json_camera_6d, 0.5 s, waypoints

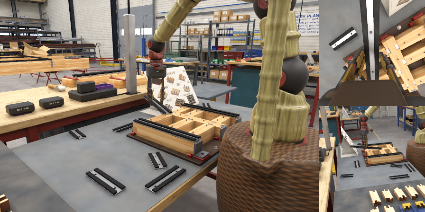R -16 -29 1154, -1 96 27, 95 -8 31, 45. Base. Camera 436, 0 -96 -27
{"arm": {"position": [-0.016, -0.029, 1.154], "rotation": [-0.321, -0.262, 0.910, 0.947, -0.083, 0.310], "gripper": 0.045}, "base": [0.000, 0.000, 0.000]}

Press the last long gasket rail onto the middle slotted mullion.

{"arm": {"position": [0.125, -0.012, 1.112], "rotation": [-0.728, -0.189, 0.659, 0.686, -0.198, 0.700], "gripper": 0.033}, "base": [0.000, 0.000, 0.000]}
